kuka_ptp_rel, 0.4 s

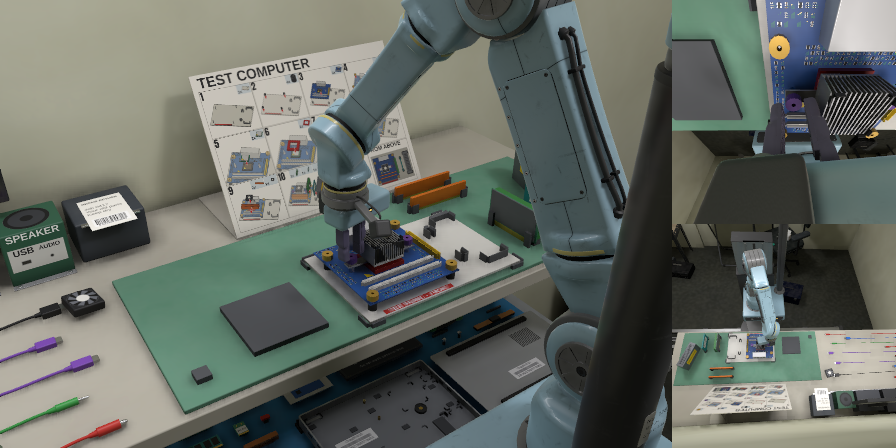R joints -8 21 6 120 -15 46 -7, 462 89 75, 0 0 -100, 19 -98 0, 21. Torso joints 465. Base. Camera -257 564 625, 73 -46 -50, -55 -84 -2

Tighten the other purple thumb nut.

PTP_REL {A1 10.14, A2 -0.27, A3 11.44, A4 1.68, A5 -5.50, A6 -0.58, A7 -42.51}
